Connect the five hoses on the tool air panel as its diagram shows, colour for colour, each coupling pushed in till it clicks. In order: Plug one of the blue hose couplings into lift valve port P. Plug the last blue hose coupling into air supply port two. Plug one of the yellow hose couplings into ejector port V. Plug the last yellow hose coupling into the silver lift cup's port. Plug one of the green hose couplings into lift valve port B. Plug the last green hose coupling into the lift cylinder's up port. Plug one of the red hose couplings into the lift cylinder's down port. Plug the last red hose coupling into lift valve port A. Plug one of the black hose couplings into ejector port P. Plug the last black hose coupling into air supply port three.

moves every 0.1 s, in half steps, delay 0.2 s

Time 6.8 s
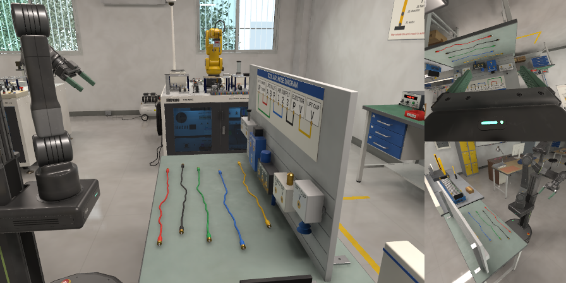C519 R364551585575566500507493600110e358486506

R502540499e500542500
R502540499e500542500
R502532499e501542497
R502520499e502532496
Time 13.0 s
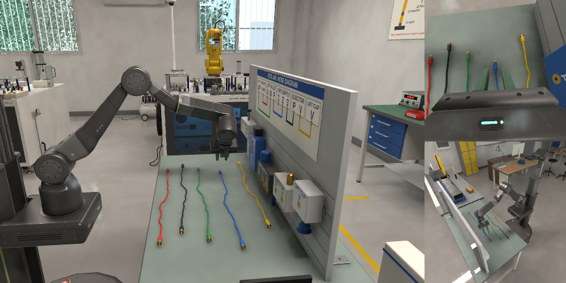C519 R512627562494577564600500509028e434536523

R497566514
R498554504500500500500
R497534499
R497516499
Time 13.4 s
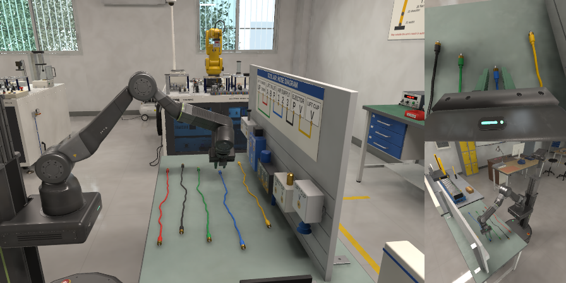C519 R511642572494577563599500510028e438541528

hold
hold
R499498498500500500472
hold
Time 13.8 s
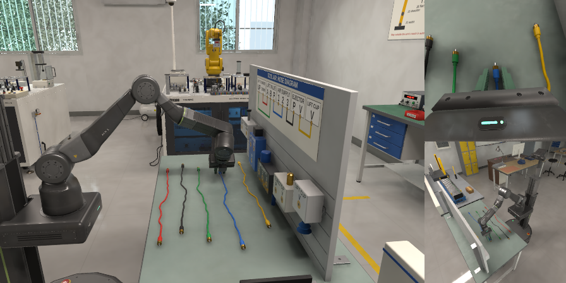C519 R510647572494577563599500510028e440544528

hold
hold
hold
hold
hold
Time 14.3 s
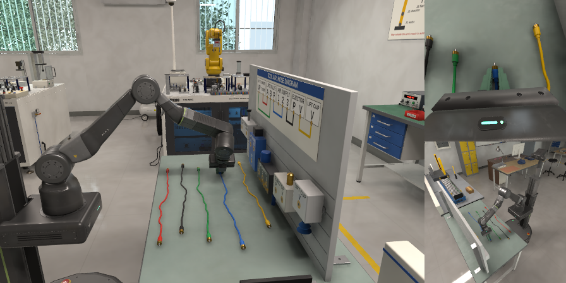C519 R510647571494577563599500510013e440544528

hold
R497490499
R497480499500502500500
R492466495500512500500
R491456489500526500500
R496456486497544499500
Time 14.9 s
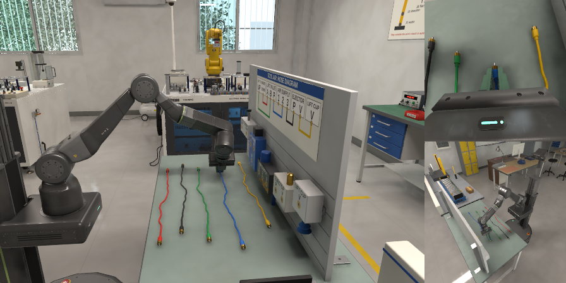C519 R510644571494577563600500508012e439543528

R502468485496558500500
R506476482492564503500
R506478480490566504500
R507478477489566505500
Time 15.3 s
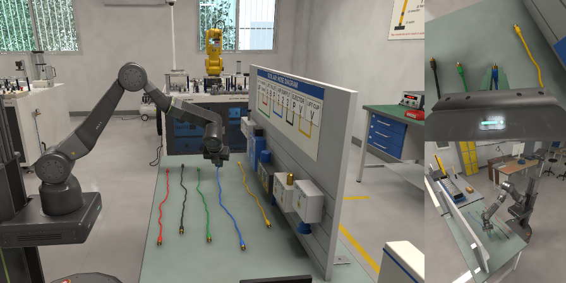C519 R510637568516579560596501473012e429532526

R506480475490566506500
R507482474492564505500
R510482475493564504500
R514484477497562502500
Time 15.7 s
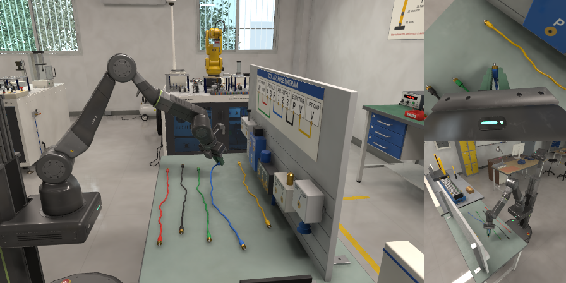C519 R512633564535583543577501436012e419524529

R517486478500560500500
R520488478501558497500
R524490482500554496500
R540490489503540489500
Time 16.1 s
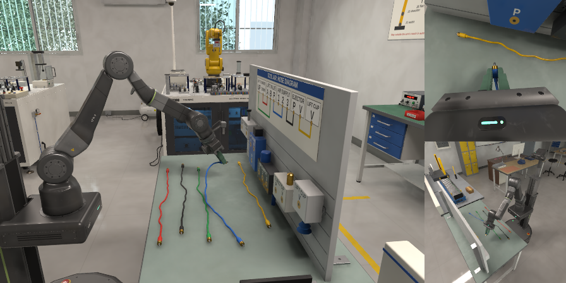C519 R515629559549585519536500407012e415522533

R555490494504526483500
R559494496502512485500
R555494501501504487500
R536496501502502492500
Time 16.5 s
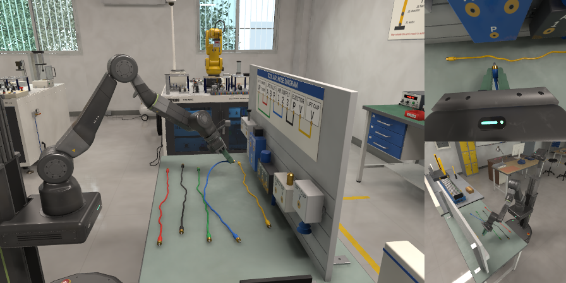C519 R525628557559580506511500401012e418525536

R518496498
hold
hold
hold
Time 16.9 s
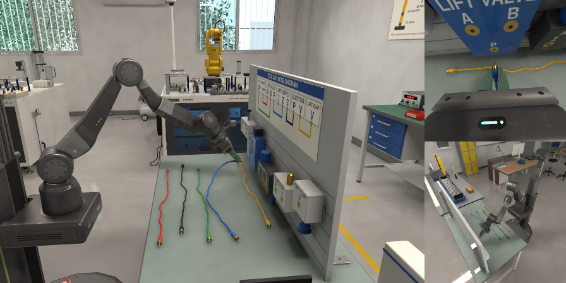C519 R532627558563577506510500400012e422529537

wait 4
R506498499
R514498500
R519498500
R522498501
R521498499500502500500
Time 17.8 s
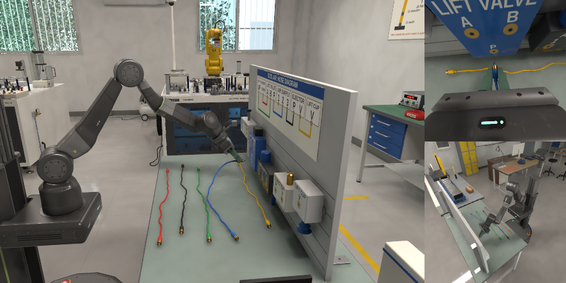C519 R534627558563577506510500400012e423530537

R518498498
R513496499
R510498501
R510498501499500498500
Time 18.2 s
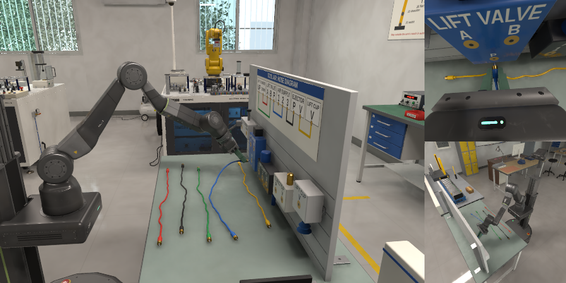C519 R538627558563577506509500400012e426532537

R513498501
R513498501501500497500
R514500500
R520500502
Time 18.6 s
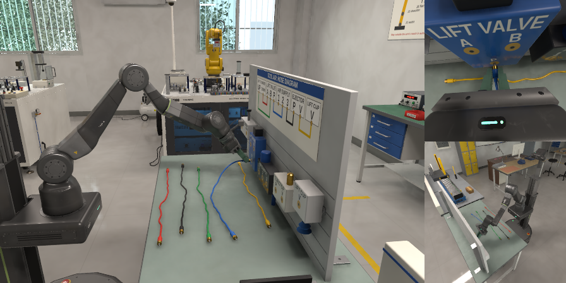C519 R541627558563577505509499400012e427534538

R524500501501500494500
R527500502
R532500501
R533500503
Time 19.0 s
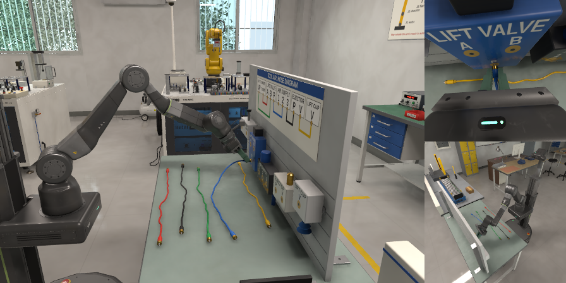C519 R542627558563577505509500400012e428535538

R527500502
R527500502
hold
hold
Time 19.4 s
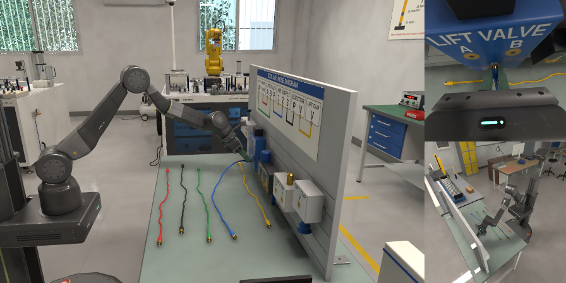C519 R543627558563577505509500400012e429536538

R514500500501500497500
R503498501
R494498499502500499500
R492498498
R492498498500500500500
